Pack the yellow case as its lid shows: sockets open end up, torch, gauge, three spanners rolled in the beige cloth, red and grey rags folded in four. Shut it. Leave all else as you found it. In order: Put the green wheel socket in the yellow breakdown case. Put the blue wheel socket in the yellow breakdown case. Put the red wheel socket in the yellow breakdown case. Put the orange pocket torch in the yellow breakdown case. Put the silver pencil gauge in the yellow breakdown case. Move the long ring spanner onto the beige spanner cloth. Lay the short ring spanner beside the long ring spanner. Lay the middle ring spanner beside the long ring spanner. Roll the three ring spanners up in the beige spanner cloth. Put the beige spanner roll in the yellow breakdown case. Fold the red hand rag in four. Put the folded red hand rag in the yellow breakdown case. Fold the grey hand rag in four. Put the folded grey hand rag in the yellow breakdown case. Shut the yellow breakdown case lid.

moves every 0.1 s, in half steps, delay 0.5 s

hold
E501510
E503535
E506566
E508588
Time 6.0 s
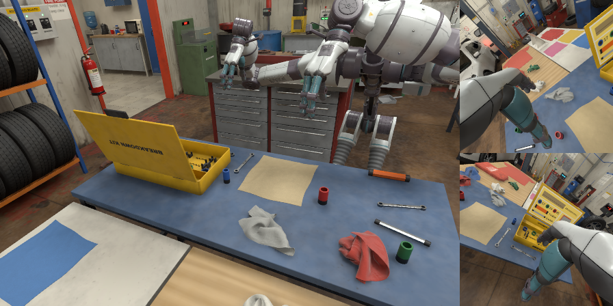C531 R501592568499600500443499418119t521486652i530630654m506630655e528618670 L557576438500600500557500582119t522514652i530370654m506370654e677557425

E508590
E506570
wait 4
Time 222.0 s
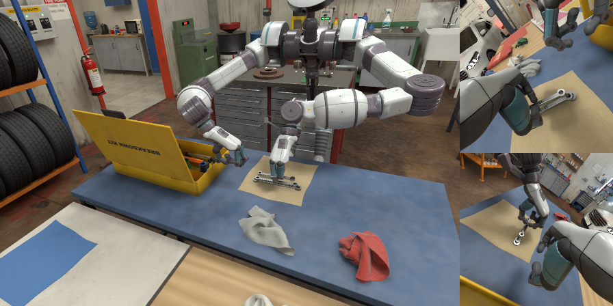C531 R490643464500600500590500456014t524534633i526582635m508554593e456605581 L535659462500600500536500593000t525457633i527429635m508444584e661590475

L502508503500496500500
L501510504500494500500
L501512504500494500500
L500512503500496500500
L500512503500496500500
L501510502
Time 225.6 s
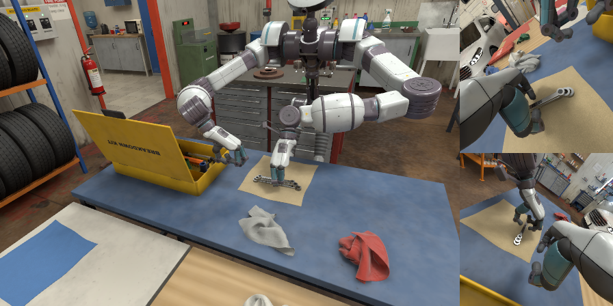C531 R490643464500600500589500455014t524534633i526582635m508554593e456605582 L536664463500600500531500595015t524466634i526417635m508445592e659592476

L505466494500510500500
L512470486500518500500e532474499
L521478477500528500500e546472501
L526482471500534500500e556474505
L527484470500536500500e560478507
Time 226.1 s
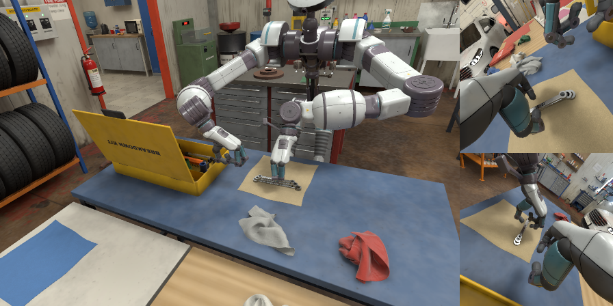C531 R490643464500600500589500455014t524534633i526582635m508554593e456605582 L536660463500600500532500595015t524466633i526417635m508445592e660591475

L527484470501538502500e556478508
R500502500 L527486470501538502500
L526484468501538502500
L526484468501538502500
L526486471500536500500
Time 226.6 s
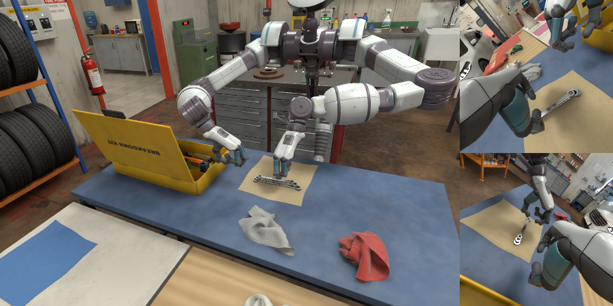C531 R490642464500600500589500455014t524534633i526582635m508554593e456605582 L541652457500600499554500584015t524466633i526417635m508445592e671583476

L523486473500532500500
L517490480501524502500e519484506
L510494487501516502500
L505496494
hold
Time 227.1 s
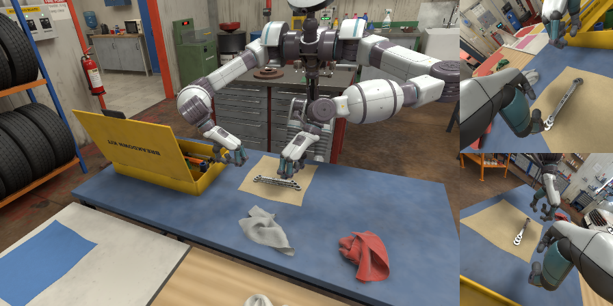C531 R490643464500600500589500455014t524534633i526582635m508554593e456605581 L548649450500600499579500561015t524466633i526417635m508445592e683579478

hold
hold
Lt500501501i500499502
Lt501508510i498489512
Lt500523519i496472519
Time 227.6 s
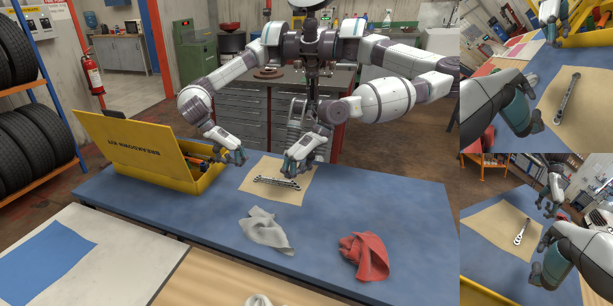C531 R490643464500600500589500455014t524534633i526582635m508554593e456605581 L550647447500600500586500551015t524466633i526417635m508445592e686577479

Lt499536518i496461515
Lt498537509i499468505
Lt498525500i501485499
Lt498512498i500494498
Li500497499
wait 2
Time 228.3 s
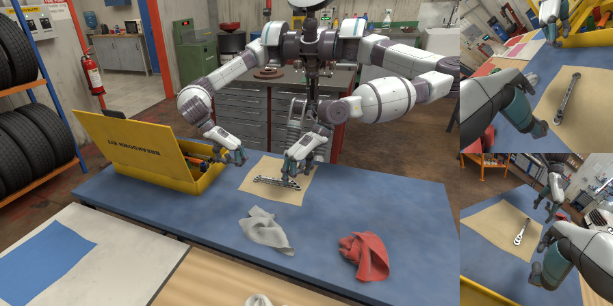C531 R490643464500600500589500455014t524534633i526582635m508554593e456605581 L550647447500600500586500551070t523501654i521377655m508445592e686577479

Rt500499502i499502503
Rt500492510i497511512
Rt501476519i496528519
Rt500463518i497539514
Rt498463509i499532505
Rt498475501i500516500
Rt497488498i500507499
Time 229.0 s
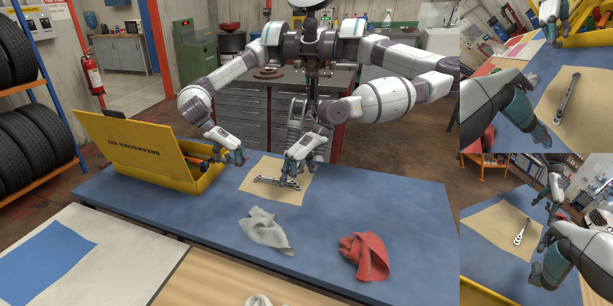C531 R490643464500600500589500455016t524533634i525584637m508554593e456605581 L550647447500600500586500551085t522513652i522371653m508445592e686577479

hold
hold
R502500499t500507501i500498501 L499502498500504500500t500493501i500504501
R503502498t500511501i500495501 L498502497500510500500t500489501i500507501
R508504497t500513501i500492501 L496502495500516500500t500487501i500509501
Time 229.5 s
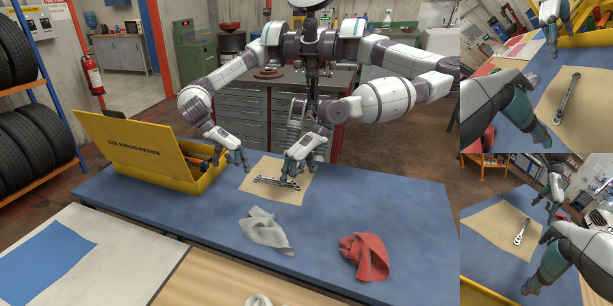C531 R490643464500600500589500455080t523491653i521627653m508554593e456605581 L550647447500600500586500551085t522513652i522371653m508445592e686577479

R509506496t500511500i500490501 L496502491500520500500t500489500i500507499
R511506494t500511500i500490500 L494502489500524500500t499489500i499506498
R512508493t500511500i500490500 L493502490500526500500t500489500
R514508492t500511500i500490500 L494502489500528500500t500489500i500504499
R514508492t500511500i500490500 L494502489500528500500t500489500i500507500
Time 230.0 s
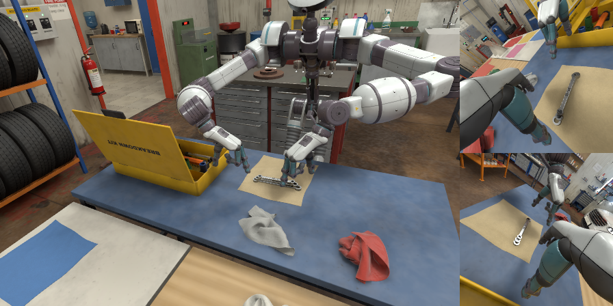C531 R490643464500600500589500455077t522493653i521626654m508554593e456605581 L550648447500600500588500548075t522507653i522378655m508445592e686577479

R512506493t500511500i500489500 L494502489500526500500t500490500i500509500e486502495
R512508493t500510500i500489500 L494502489500526500500t500490500i500511500e484502495
R514508492t500509500i500489500 L494502489500526500500t500491500i500511500
R514506492t500508500i501489500 L493502490500528500500t500492500i501511500
R515508494t500498500i500499500 L496504491502528499500t500493500i501511500
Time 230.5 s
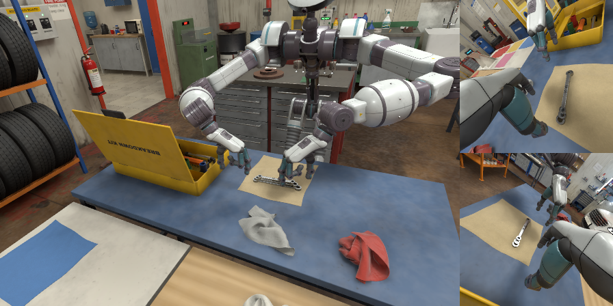C531 R493644462500600500589500455052t522510653i522610655m508554593e458606580 L549648444500600500596500528052t522490653i521389654m508445592e684577478

R514508492t500505499i500493499m500500498 L494504489502526499500t500498500i500506500
R514508492t500499500i500498500m501500500 L494500489500526500500t500498500i500504500
R512510493t500504500i500495500m500500501 L494504492500528500500t500501500i499500500
R512510493t500503500m500500501e504500495 L494502489500528500500t501494499i501507499m500500499
R512510493t500507499i501493499m500500499e504498495 L493502490500526500500t500499500i500501500m500500501
